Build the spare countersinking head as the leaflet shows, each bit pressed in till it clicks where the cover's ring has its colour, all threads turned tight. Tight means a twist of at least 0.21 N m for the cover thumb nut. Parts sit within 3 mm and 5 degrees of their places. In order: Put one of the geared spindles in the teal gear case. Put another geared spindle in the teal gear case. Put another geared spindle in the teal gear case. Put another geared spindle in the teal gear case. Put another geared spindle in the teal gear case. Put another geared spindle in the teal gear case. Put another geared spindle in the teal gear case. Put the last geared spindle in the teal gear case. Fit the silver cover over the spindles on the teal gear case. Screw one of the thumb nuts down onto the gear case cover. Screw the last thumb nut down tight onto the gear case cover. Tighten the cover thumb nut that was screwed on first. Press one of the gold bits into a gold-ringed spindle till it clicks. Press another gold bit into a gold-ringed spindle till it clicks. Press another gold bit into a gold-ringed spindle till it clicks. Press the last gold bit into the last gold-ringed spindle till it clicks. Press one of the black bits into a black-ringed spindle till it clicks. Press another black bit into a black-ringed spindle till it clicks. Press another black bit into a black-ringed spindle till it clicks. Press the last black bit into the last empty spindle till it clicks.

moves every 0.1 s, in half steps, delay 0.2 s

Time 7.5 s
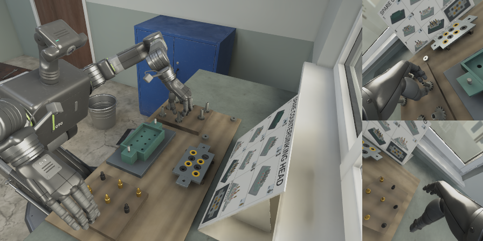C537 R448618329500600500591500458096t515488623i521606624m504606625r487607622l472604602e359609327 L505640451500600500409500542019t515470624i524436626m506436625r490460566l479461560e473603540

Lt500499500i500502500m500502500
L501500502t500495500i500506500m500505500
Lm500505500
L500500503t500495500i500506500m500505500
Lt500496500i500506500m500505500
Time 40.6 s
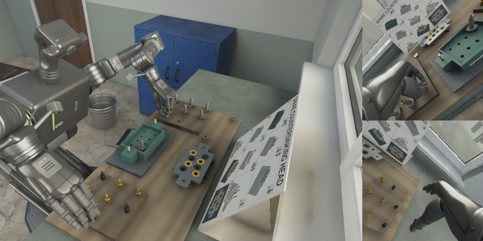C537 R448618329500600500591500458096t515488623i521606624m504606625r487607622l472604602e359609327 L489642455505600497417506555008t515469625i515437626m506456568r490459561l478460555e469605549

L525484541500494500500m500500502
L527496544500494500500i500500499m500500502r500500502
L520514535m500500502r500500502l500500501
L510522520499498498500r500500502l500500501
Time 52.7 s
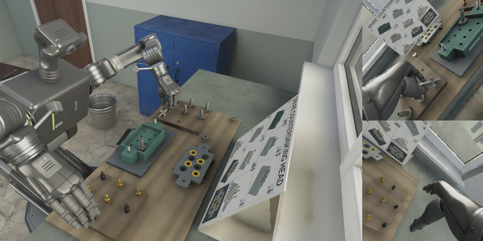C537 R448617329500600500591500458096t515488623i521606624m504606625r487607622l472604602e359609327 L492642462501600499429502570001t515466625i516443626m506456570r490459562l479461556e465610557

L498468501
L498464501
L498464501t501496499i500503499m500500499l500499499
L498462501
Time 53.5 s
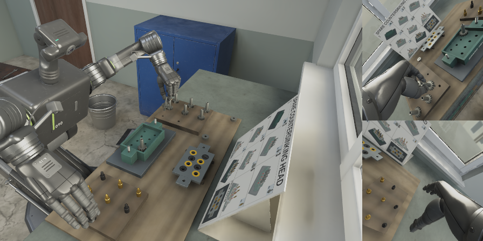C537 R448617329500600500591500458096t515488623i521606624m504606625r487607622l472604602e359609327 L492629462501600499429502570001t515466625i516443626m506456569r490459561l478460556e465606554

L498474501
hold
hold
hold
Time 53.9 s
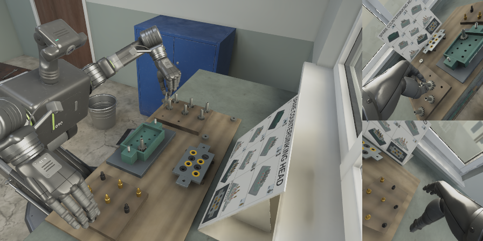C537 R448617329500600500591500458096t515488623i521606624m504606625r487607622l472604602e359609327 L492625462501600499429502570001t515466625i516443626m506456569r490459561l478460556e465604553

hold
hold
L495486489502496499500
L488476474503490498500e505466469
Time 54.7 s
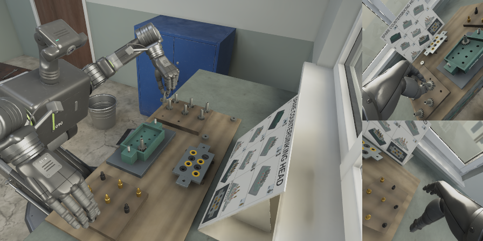C537 R448618329500600500591500458096t515488623i521606624m504606625r487607622l472604602e359609327 L490620454503600502423501564001t515466625i516443626m506456569r490459561l478460556e467596544

L474490423507482493500
L472496421508480494500e496446399
L472498421508480494500
L472498421507480493500
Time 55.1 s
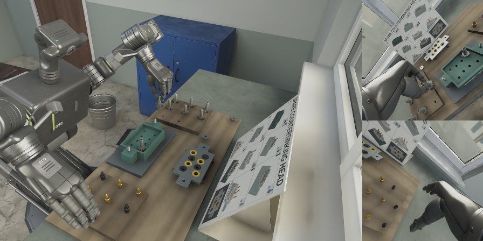C537 R448617329500600500591500458096t515488623i521606624m504606625r487607622l472604602e359609327 L485618439507599509416501554001t515466625i516443626m506456569r490459561l478460556e468586526

L474498420507482493500
L475498422507482493500
L476498423508482494500e469474389
L475502424508480494500
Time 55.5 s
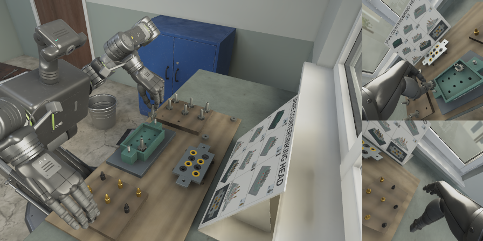C537 R448618329500600500591500458096t515488623i521606624m504606625r487607622l472604602e359609327 L481618423510598515410502543001t515466625i516443626m506456569r490459561l478460556e465578505

L477512435507484493500
L482526451505488494500
L491538474
L496542491500496500500
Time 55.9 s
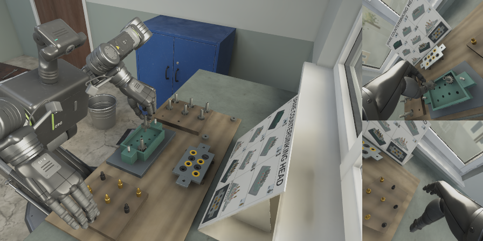C537 R448618329500600500591500458096t515488623i521606624m504606625r487607622l472604602e359608327 L477621409511597522405504532001t515466625i516443626m506456569r490459561l478460556e459576486

L498540501
L497530502
L497518502
Le498500497
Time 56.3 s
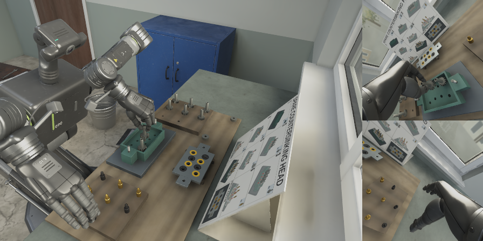C537 R449618329500600500591500458096t515488623i521606624m504606625r487607622l472604602e359608327 L476629408511597522405504531001t515466625i516443626m506456569r490459561l478460556e461579484

L500500503
hold
hold
hold
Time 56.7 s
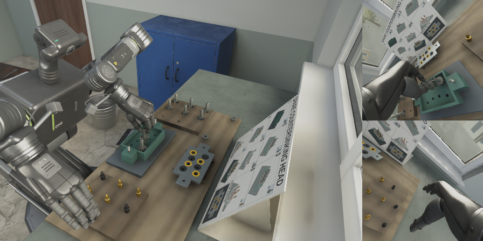C537 R448618329500600500591500458096t515488623i521606624m504606625r487607622l472604602e359609327 L476630408511597522405504531001t515466625i516443626m506456569r490459561l478460556e461579484

L499498506
L501500509
L503500510
L501500509
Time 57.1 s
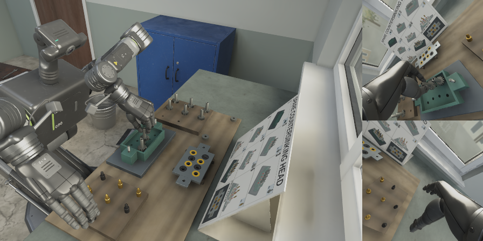C537 R448618329500600500591500458096t515488623i521606624m504606625r487607622l472604602e359609327 L476630408511597522405504531001t515466625i516443626m506456569r490459561l478460556e461579484

hold
hold
L500498503
hold
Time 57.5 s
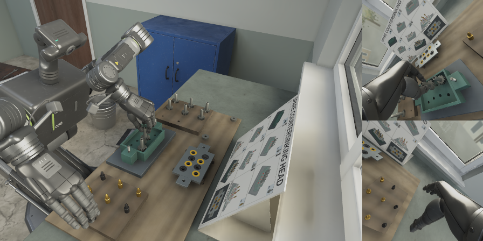C537 R448618329500600500591500458096t515488623i521606624m504606625r487607622l472604602e359609327 L477630409511597522405504531001t515466625i516443626m506456569r490459561l478460556e461579485

hold
L498500504
L498502504
L500502503
L500502503
L500504503
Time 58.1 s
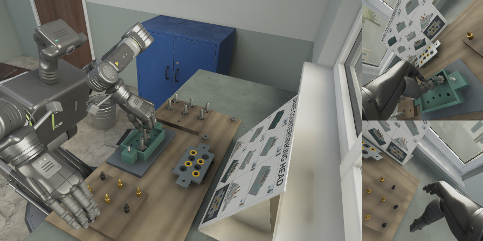C537 R448618329500600500591500458096t515488623i521606624m504606625r487607622l472604602e359609327 L477631409511597522405504531001t515466625i516443626m506456569r490459561l478460556e462579485

L498506501
L497506500503500498500
L496506498508500497500
L496508495512500496500
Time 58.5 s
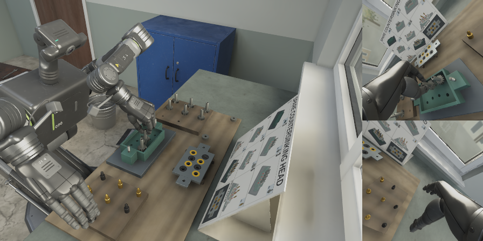C537 R448618329500600500591500458096t515488623i521606624m504606625r487607622l472604602e359609327 L477632409511597523405504531001t515466625i516443626m506456569r490459561l478460556e462580484

L496510495512500496500
L498512497
L498512501
L498508504
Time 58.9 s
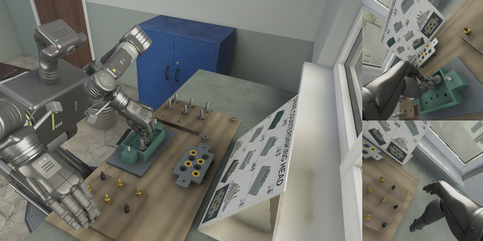C537 R448618329500600500591500458096t515488623i521606624m504606625r487607622l472604602e359609327 L476635408514595530405504531001t515466625i516443626m506456569r490459561l478460556e460580480

L498502504
hold
hold
Lt500498499i500502499
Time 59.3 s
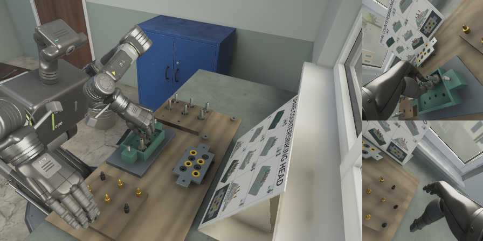C537 R448617329500600500591500458096t515488623i521606624m504606625r487607622l472604602e359609327 L476636408514595529405504531001t515465625i516443626m506456569r490459561l478460556e461581480

L500498503t500501500i500501500
Li500499500
Lt500502500i500498500
Lt500502500i500497500
Lt500503500i499497500
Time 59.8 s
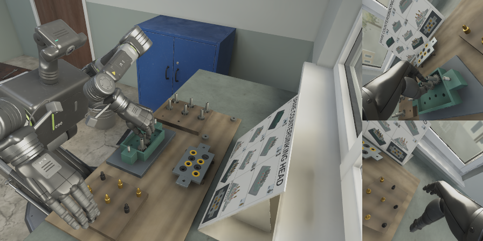C537 R448618329500600500591500458096t515488623i521606624m504606625r487607622l472604602e359609327 L476636408514595529405504531003t515467625i516442626m506456569r490459561l478460556e461581480

Lt500504500i499494500m500500502r500500502l500500501
Lt500503500l501501502
Lt500501500m500501503l501501503
Li500499500m500500502r500500502
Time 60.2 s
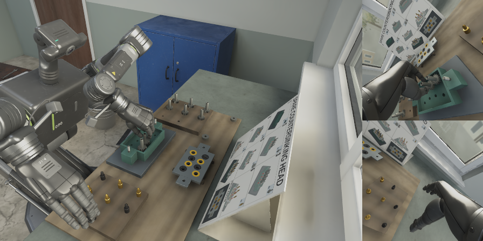C537 R448618329500600500591500458096t515488623i521606624m504606625r487607622l472604602e359609327 L476636408514595529405504531008t515470625i515438626m506456570r490459562l478460556e461581480

L500496503m500500502r500500502l500500502
Lm500500502
L500484503r500501501
L498462504m500500501
L504448512495502504500e494484519
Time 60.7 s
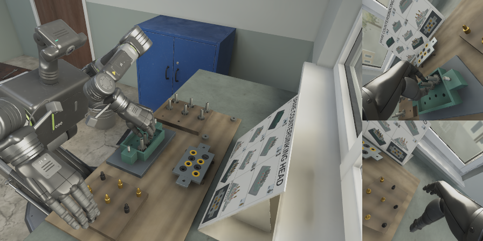C537 R448618329500600500591500458096t515488623i521606624m504606625r487607622l472604602e359609327 L476636408514595529405504531010t515471625i515436626m506457574r490459565l478461559e461581480

L512452523486506508500e509488550
L520464535475510513500
L525476541470512517500
L526482543469514518500
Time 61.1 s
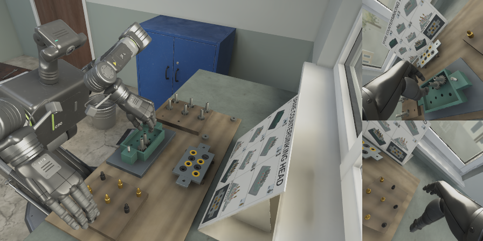C537 R448618329500600500591500458096t515488623i521606624m504606625r487607622l472604602e359609327 L478627410511596524406503533010t515471625i515436626m506457574r490460566l478461559e462578489

L525486541470512517500
L518488531477510512500
hold
L501496504
